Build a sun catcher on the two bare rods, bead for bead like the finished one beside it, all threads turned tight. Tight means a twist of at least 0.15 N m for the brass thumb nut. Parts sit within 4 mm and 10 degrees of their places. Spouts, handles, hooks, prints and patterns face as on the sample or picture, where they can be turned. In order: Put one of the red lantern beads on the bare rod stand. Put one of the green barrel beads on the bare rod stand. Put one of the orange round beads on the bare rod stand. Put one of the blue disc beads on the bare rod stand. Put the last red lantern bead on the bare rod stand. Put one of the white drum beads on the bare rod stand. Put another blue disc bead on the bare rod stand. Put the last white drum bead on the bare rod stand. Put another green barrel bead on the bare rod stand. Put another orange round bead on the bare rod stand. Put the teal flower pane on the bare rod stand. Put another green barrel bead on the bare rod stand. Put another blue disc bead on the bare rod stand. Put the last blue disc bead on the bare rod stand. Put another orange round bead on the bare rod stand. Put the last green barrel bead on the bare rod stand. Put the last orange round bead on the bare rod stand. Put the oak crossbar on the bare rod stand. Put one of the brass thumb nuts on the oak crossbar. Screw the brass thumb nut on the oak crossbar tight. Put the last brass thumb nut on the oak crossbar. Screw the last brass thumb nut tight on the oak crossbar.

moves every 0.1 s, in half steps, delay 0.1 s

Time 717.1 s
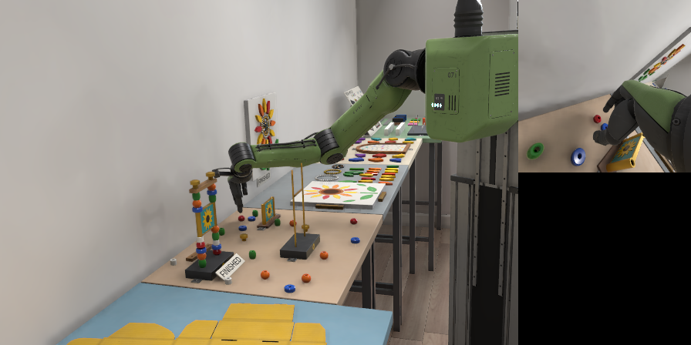C513 R475620673513598516476488596027t515517624i515576625m506543574r490540566e547575663

R492516523495486466500
R493514520495488471500
R495512516495490475500
R498510513495492482500
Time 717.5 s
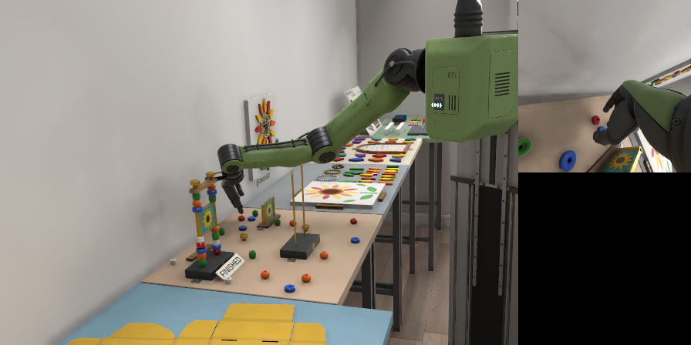C513 R475623676532594514467498594027t515517624i515576625m506543574r490540566e542573659

R499506510497494486500
hold
R500500500499498498500
R500500500
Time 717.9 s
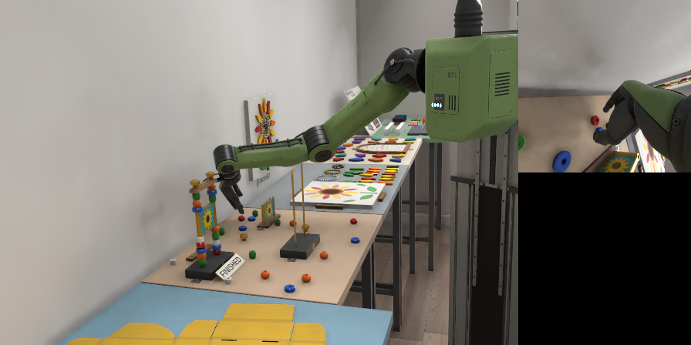C513 R475624677536592513465501594027t515517624i515576625m506543574r490540566e540572657

hold
R501502502t500504500i500496500
R504508511502500499500t500505500i500495500
R509516520503502496500t500501500i500499500
R509524520t500511498i501489498m500500499r500500499
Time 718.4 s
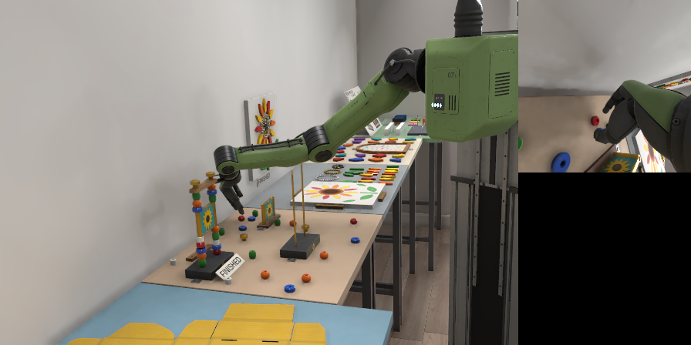C513 R476626680537592514465500594022t516521624i516572625m506543574r490540566e541572658

R505532513500500500500t499502500i499499500m500501500r501500500
R504534507499500503500t500508498i500491498m500500499r500500499
R502530503500500504500t500497501i499504501m500500501r500500501
R499518498499498503500
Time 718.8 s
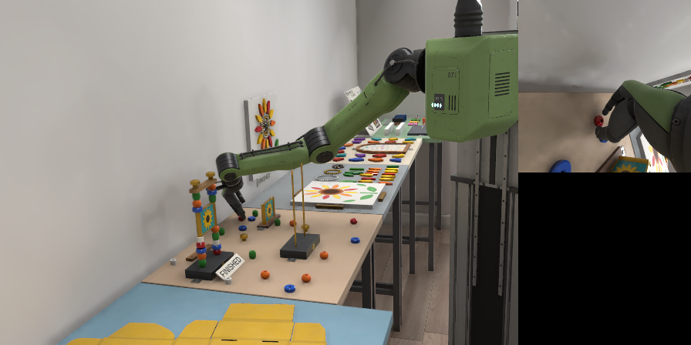C513 R476632682535593513465500594015t515526624i515568625m506543574r490540566e541573657

hold
R500500500500500500500
Rt500499500
R500500500t500505500i500495500
R500502500t500506500
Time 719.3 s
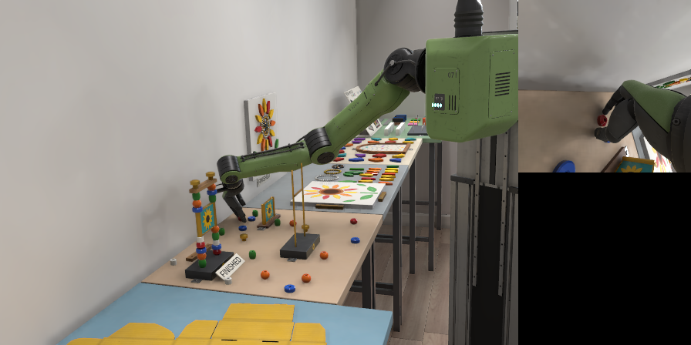C513 R476632681535593513465500594017t515524624i515570626m506543575r490540567e542574657

Ri500494500
Rt500505500i501493500
Rt500504500i501493500
R500502500500500500500t500504500i501492499
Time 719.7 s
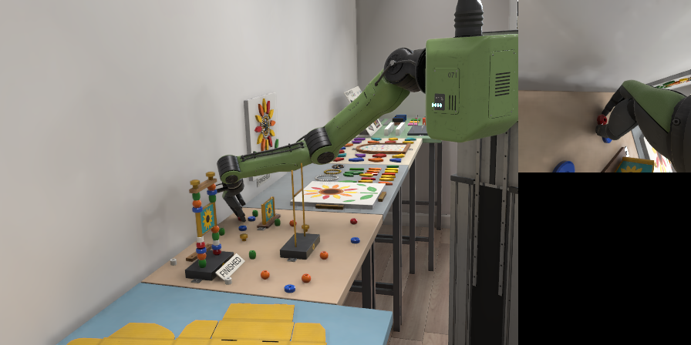C513 R476632682535593513465500594009t515530625i515565627m506543575r490540567e542574657

R499502498t500502499i501494498
Rt500508498i501489497m500500498r500500498
Rt501514496i502486496m500500497r500500497
Rt501515495i502485495m500500497r500500497
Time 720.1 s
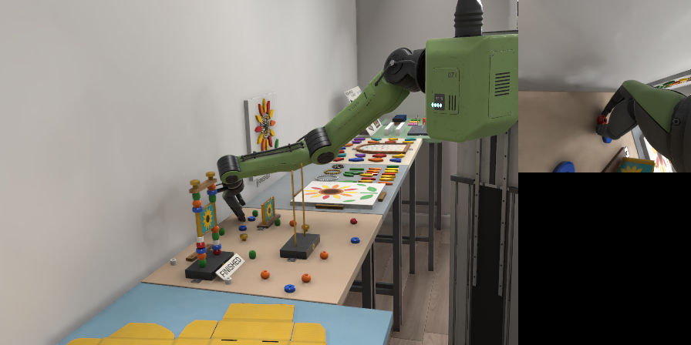C513 R476632681535593513465500594007t515531625i515563626m506544572r490540564e542574657

Rt502515495i503484495m500500497r500500497
Rt501512496i502486496m500500497r500500497
Rt501511497i502488496m500500497r500500497
Rt501512497i502487496m500500497r500500497
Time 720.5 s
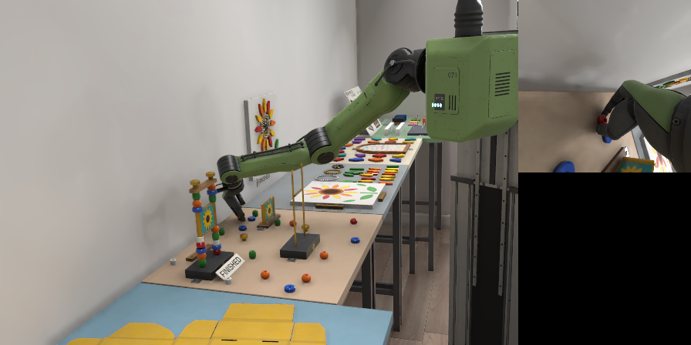C513 R476632681535593513465500594007t515531624i515563626m506544569r490540561e542574657

Rt501511497i502488496m500500497r500501497
Rt501508498i501492498m500500497r500501497
R499496498t501509497i501491497m500500497e500494500
R499484498t501508498i501492498m500500497r500501499e500484500
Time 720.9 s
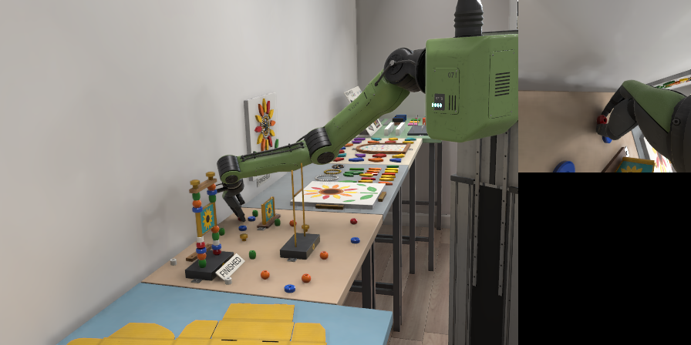C513 R476632681535593513465500594008t515531624i515563626m506544565r490541557e542573657

R500470500t501507498i501493498m500501498e500470500
R501456502m500501500r500501500e501460502
R503446501m500500501e499454503
R503444501e499452503
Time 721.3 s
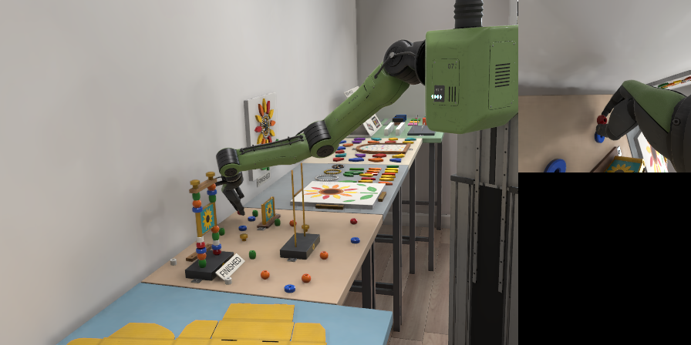C513 R476624681535593513465500594008t515530624i515563626m507545564r490542557e542566657

R500448500e501452502
R500452500e500452500
R500452500e500454500
R502452499e500454500
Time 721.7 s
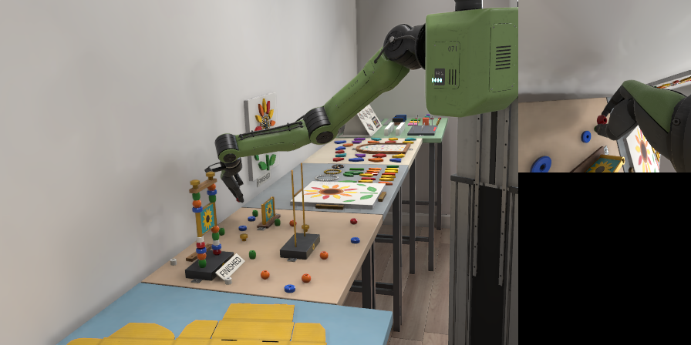C513 R476614681535593513465500594008t515530624i515563626m507544565r490542557e542556658

R502450499e500454500
R502452499e500454500
R501452502e500454500
R501454502e500454500
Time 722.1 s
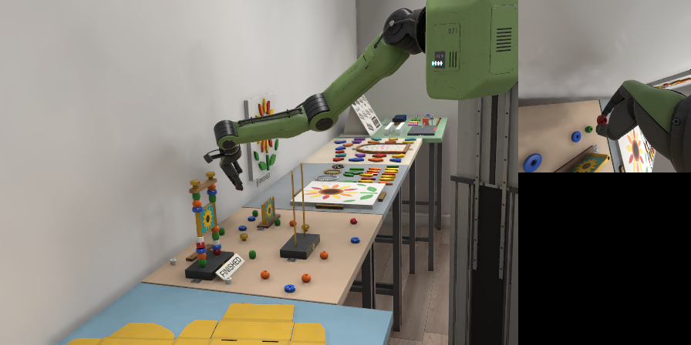C513 R476603681535593513465500594008t515530624i515563626m507544565r490542557e542546658

R500452500e500454500
R502452499e500454500
R501452497e500454500
R502460499e502456499
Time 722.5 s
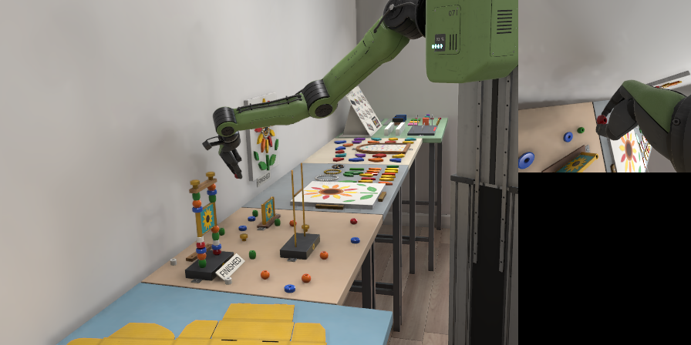C513 R476593681535593513465500594008t515530624i515563626m507544565r490542557e542536658

R500472500e501464497
R500486500e501480497
Re500494500
hold
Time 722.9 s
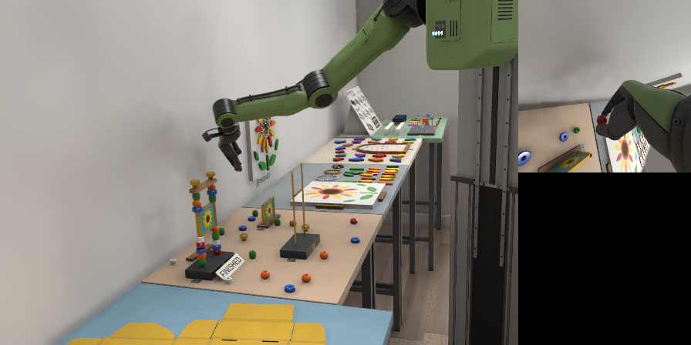C513 R476590681535593513465500594008t515530624i515563626m507544565r490542557e542531657

hold
hold
R501494497500498500500
R500484484502492499500
R499472466501482497500
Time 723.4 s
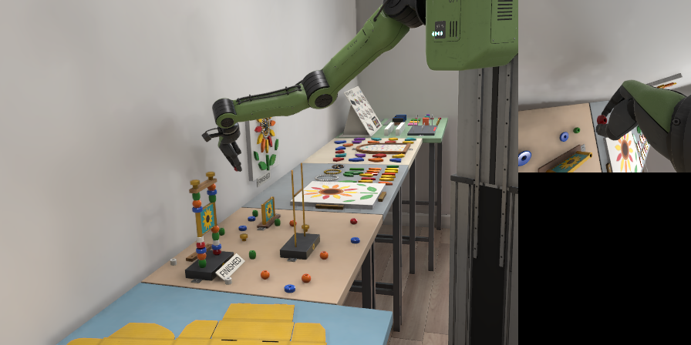C513 R476590681535593514464500593008t515530624i515563626m507544565r490542557e542532658

R497458446501472497500
R497448433500464496500
R497444430498462497500t501508498i501492498r500500501
R496444431499460498500t501510498i501490498r500501500
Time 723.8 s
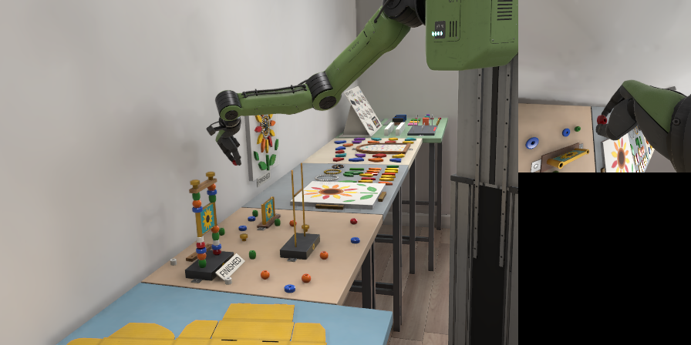C513 R476579668533592522442501582008t515530624i515563626m507544565r490542557e545534660

R496444431499460498500t502511497i502489497m500501499r500500499
R497442430497460499500t502512497i502487496
R499444429498462501500t501510497i502488496m500501498r500500499
R498446432498462501500t500509497i501491497m500500499
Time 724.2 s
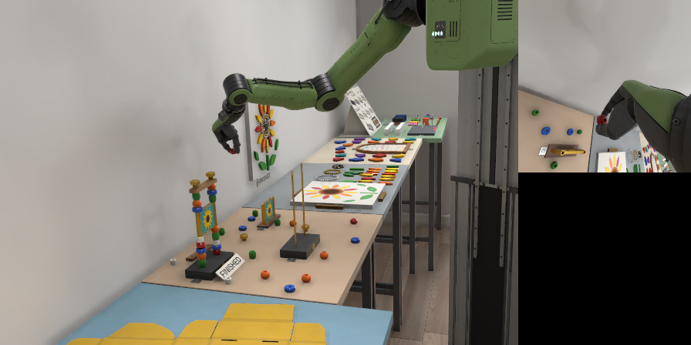C513 R475569657526592529424501565008t516531624i515562626m507545564r490543556e547535660

R500450438498466501500t501511497i502489497
R500456447499470503500t500508498i501493498
R501470461499478503500m500500501r500500501
R500480475498486501500
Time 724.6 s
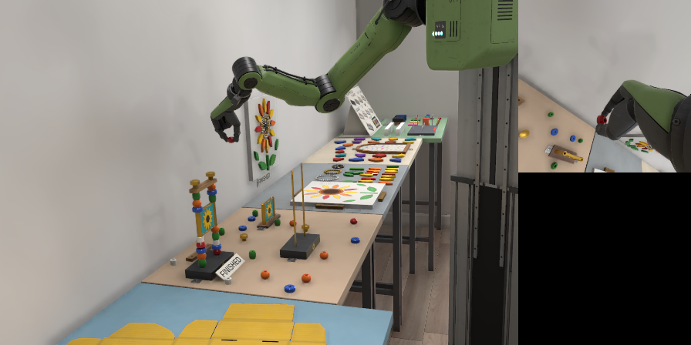C513 R475559644517592534410500544008t515531624i515563626m507545563r490543556e547535659

R499490487500492500500m500499502
hold
R500500500500500500500
R499500498
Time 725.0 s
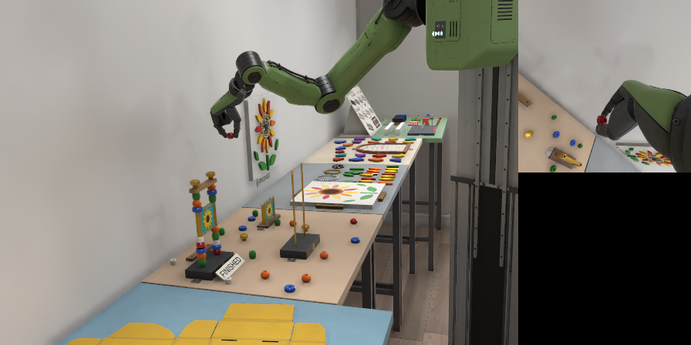C513 R475558643515592535409500540008t515531624i515563626m507544565r490543557e546535658

R500500500 B500500501
B500500505
B500500513
B500500522
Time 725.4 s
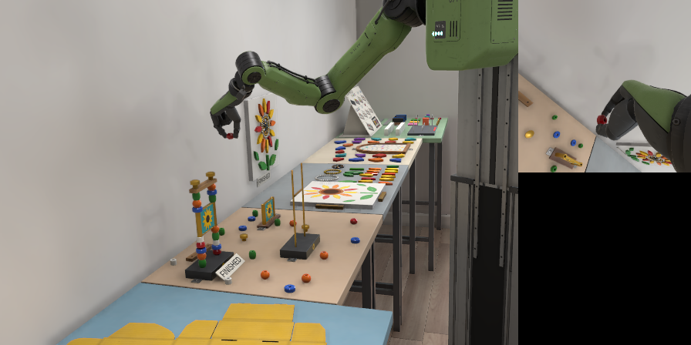C513 R474558641515593535408500540008t515531624i515563626m507544565r490543557e546535657

R501498497 B500500532
R500498496 B500500540
B500500549
B500500556
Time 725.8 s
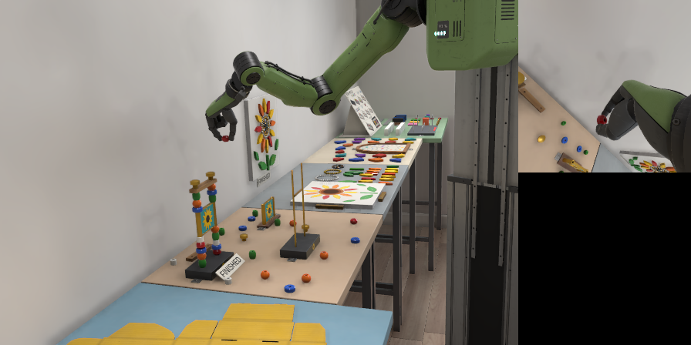C513 R471558626512593536405500531008t515531624i515563626m507544565r490543557e539535647

R501500497500500500500 B500500563
B500500569
B500500574
B500500579
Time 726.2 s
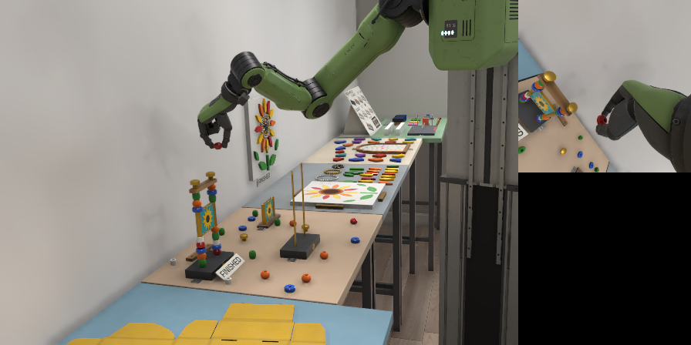C513 R468558595505593537401500513008t515531624i515563626m507544565r490543557e532536627

B500500582
B500500585
B500500587
B500500588
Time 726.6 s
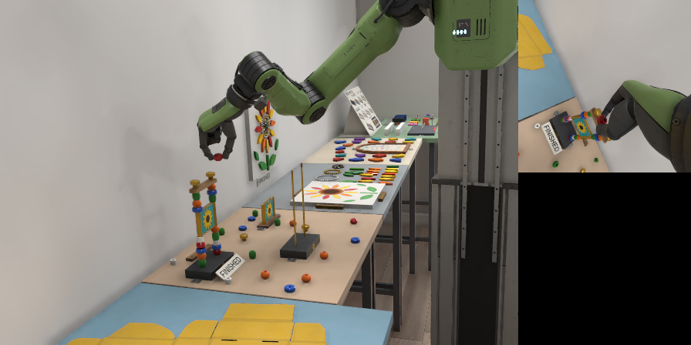C513 R473558556496593537401500490008t515531624i515563626m507544565r490543557e527536602

B500500587
B500500585
B500500583
B500500579
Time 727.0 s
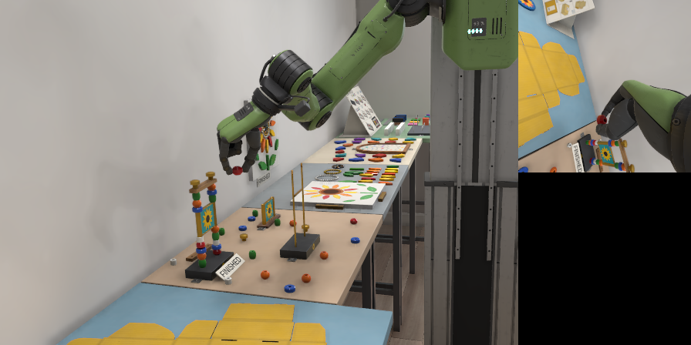C513 R487558518487593535406500466008t515531624i515563626m507544565r490543557e529536575

B500500575
B500500569
B500500563
B500500556
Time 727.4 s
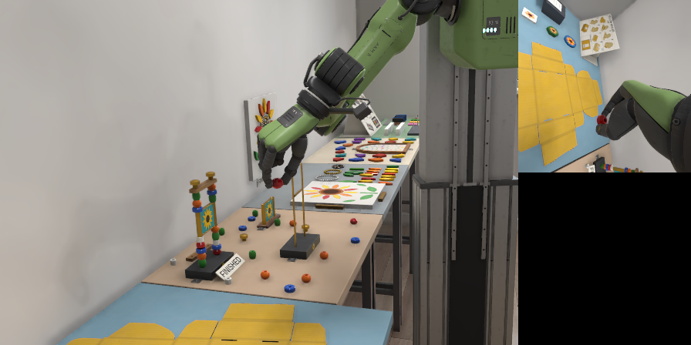C513 R507558489480593532415500447008t515531624i515563626m507544565r490543557e535536555

B500500548
B500500540
R498500501 B500500531
B500500523
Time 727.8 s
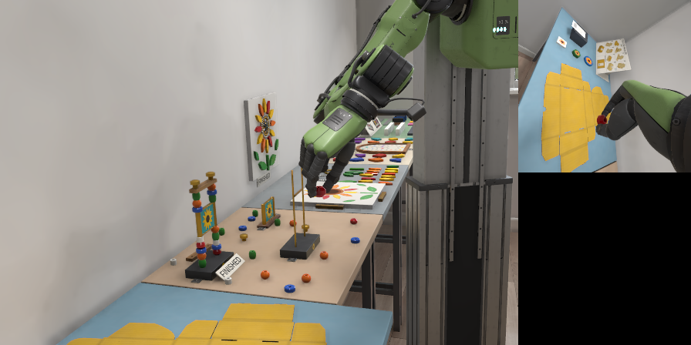C513 R523558472476593529424500435008t515531624i515563626m507544565r490543557e541536543

B500500513
R499500503
hold
hold
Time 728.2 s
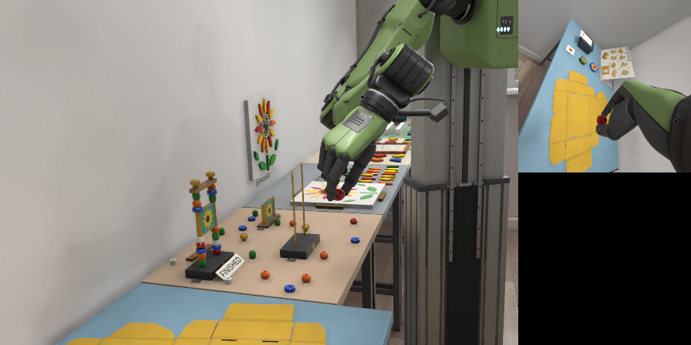C513 R526558469475593528425500434008t515531624i515563626m507544565r490543557e542535541

hold
hold
hold
B503500499
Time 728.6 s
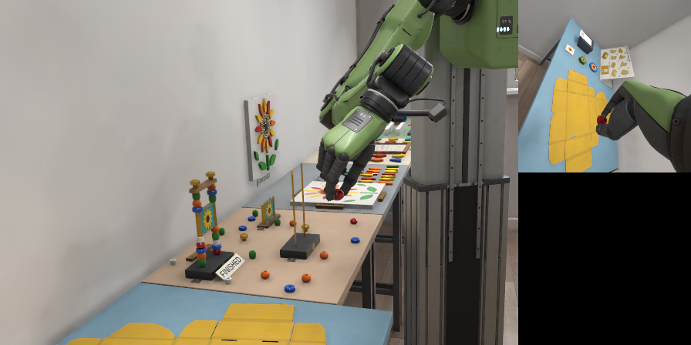C513 R526558470475593528425500434008t515531624i515563626m507544565r490543557e542535541

B509500497
B518500494
B526500490
B534500487
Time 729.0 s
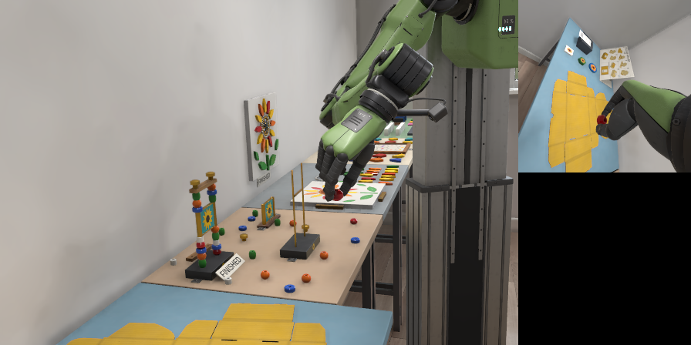C513 R525558464476593529424500435008t515531624i515563626m507544565r490543557e542535536

B541499484
B548499481
B554499480
B560499479
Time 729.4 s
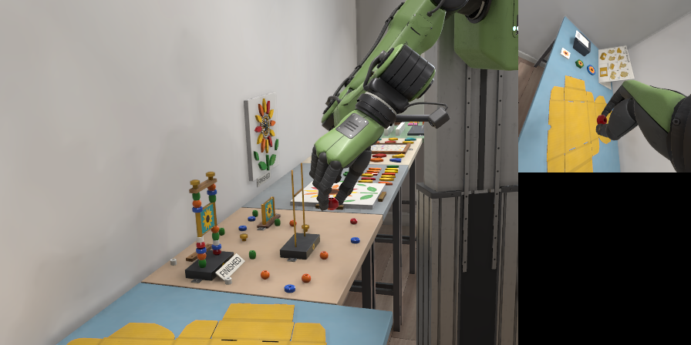C513 R521558452477593530421500439008t515531624i515563626m507544565r490543557e541536522

B564499476
R499502498 B569498474
B572498473
R498500501500500500500 B574498473
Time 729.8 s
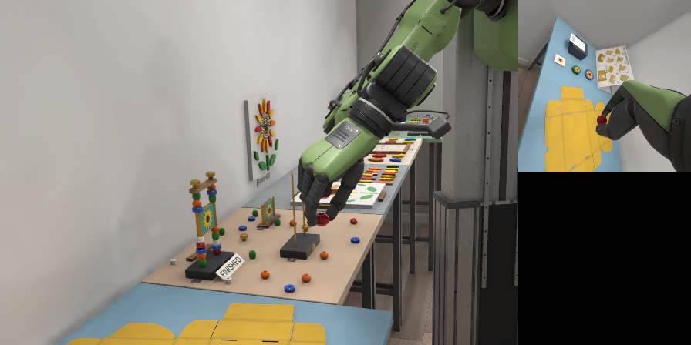C513 R512558431479593532416500446008t515531624i515563626m507544565r490543557e538536502

B575498474
B575498472
B575498472
B574498473
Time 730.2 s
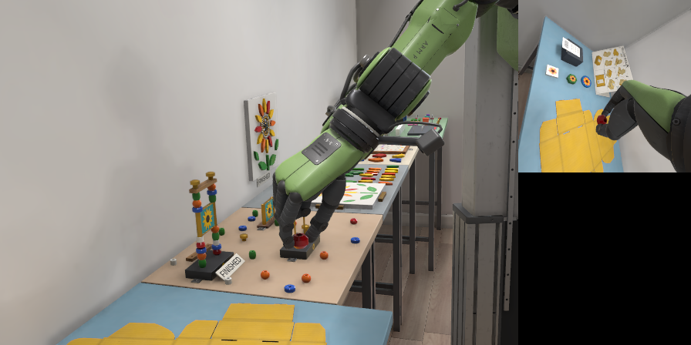C513 R504558413482593533412500452008t515531624i515563626m507544565r490543557e534535479

B572498474
B568498475
B564498477
B559499479
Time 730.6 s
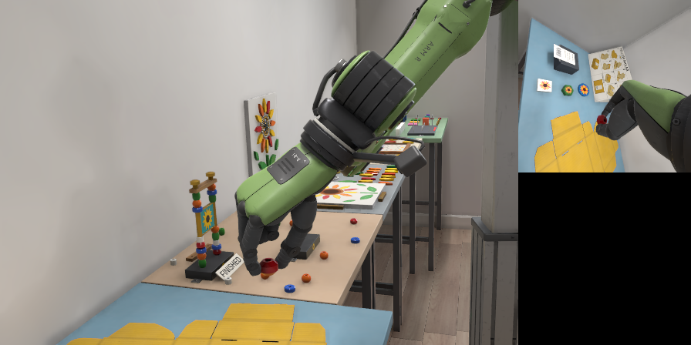C513 R493558394484592535409500458008t515531624i515563626m507544565r490543557e529535459

B553499482
B547499483
R501498502 B541499485
B534499488
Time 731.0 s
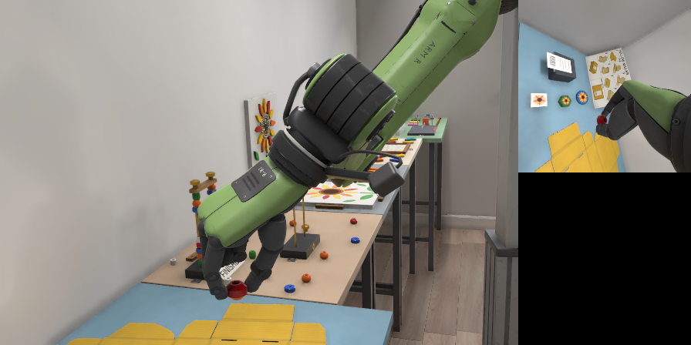C513 R485558382486592535407500463008t515531624i515563626m507544565r490543557e524535444

B525500492
B517500495
B509500497
hold
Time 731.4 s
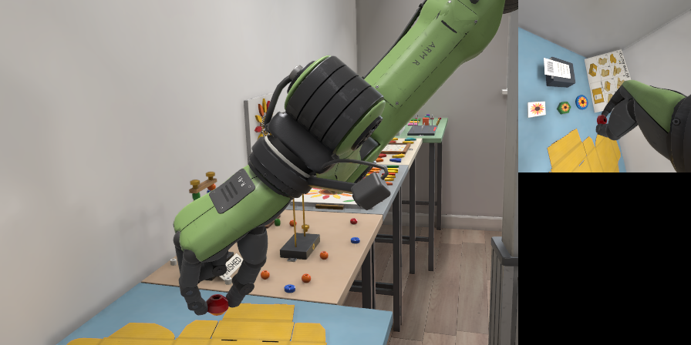C513 R482558376487593536407500464008t515531624i515563626m507544565r490543557e522535438

hold
hold
hold
hold
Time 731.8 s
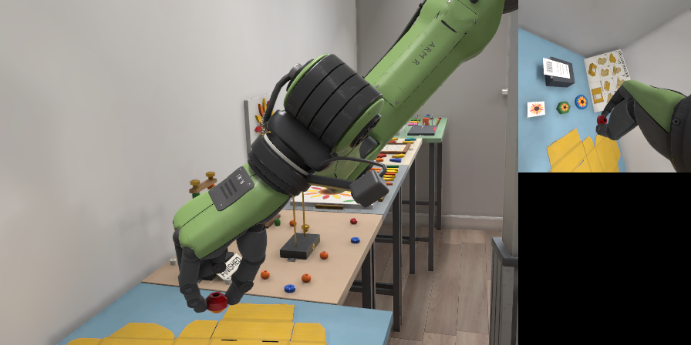C513 R482558377487593535406500465008t515531624i515563626m507544565r490543557e522535438

hold
hold
hold
B500500498
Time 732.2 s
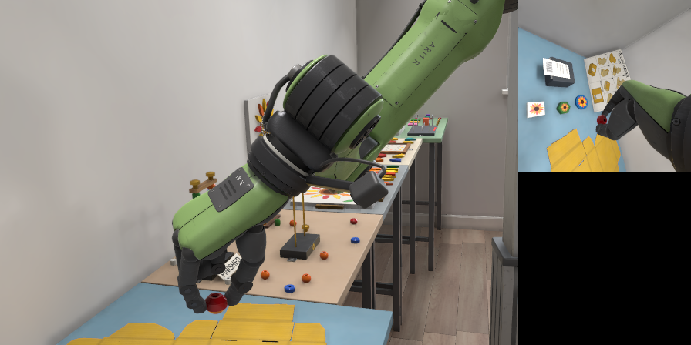C513 R482558377487593535406500465008t515531624i515563626m507544565r490543557e522535438

B500500493
B500500486
B500500477
B500500470
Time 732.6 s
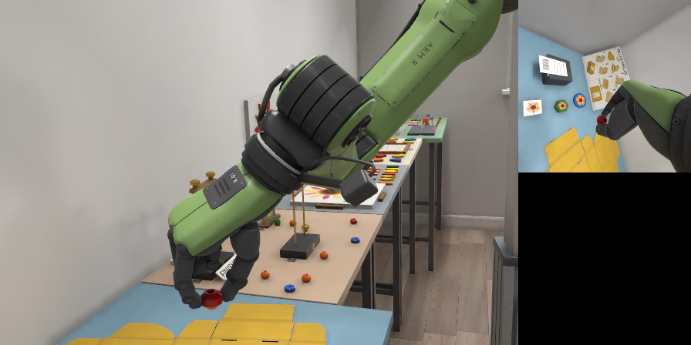C513 R478558384488593536405500469008t515531624i515563626m507544565r490543557e521535442

R499500503 B500500462
B500500456
B500500450
B500500444
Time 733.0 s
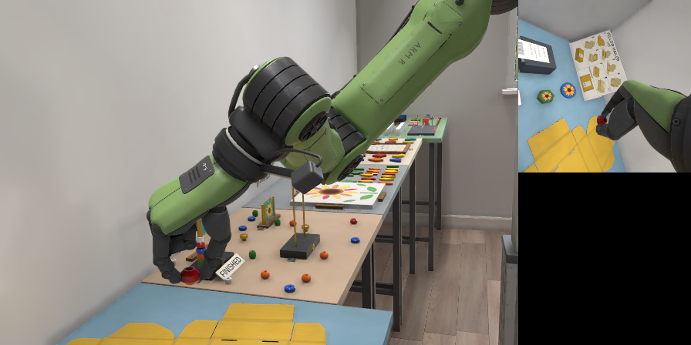C513 R471558401492592537402500480008t515531624i515563626m507544565r490543557e520535455

B500500438
B500500432
R501498502 B500500428
B500500424
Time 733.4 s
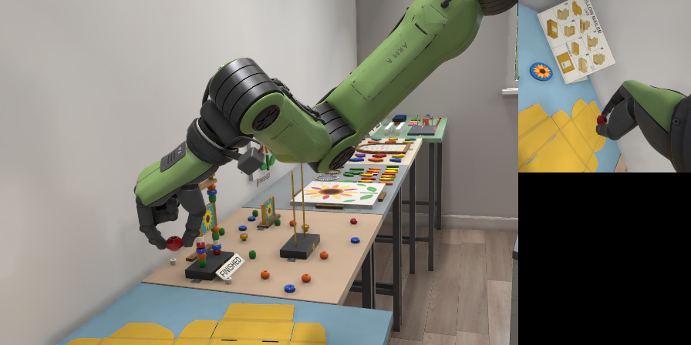C513 R463558431499593538400500499008t515531624i515563626m507544565r490543557e522535476

R501500502 B500500420
R501500502 B500500416
R501500502500502500500 B500500414
B500500412
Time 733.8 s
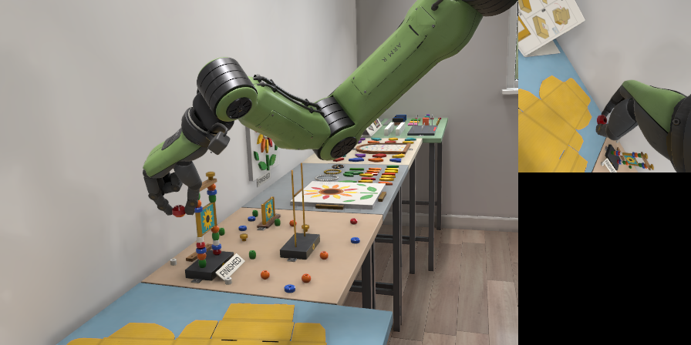C513 R462558471508592537403500522008t515531624i515563626m507544565r490543557e529535500

B500500411
B500500410
B499500411
B499500411
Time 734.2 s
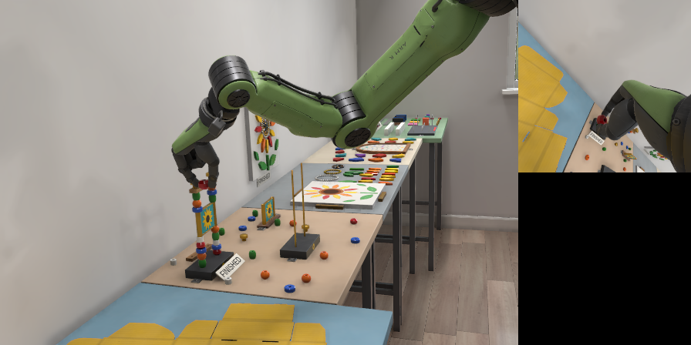C513 R473558517519593533413500549008t515531624i515563626m507544565r490543557e543535523

B500500412
B500500414
B500500417
B500500421
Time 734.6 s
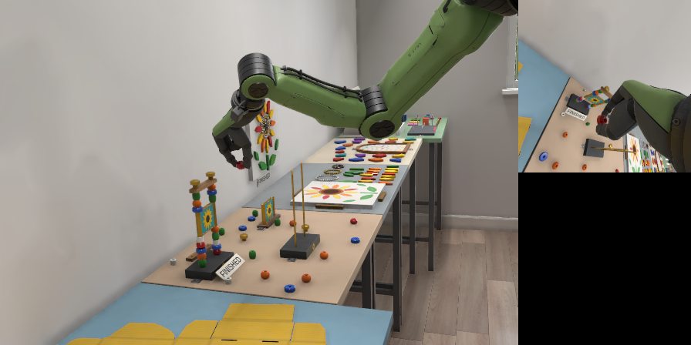C513 R489558549525593528425500567008t515531624i515563626m507544565r490543557e562535542

B500500424
B500500429
B500500434
B500500440
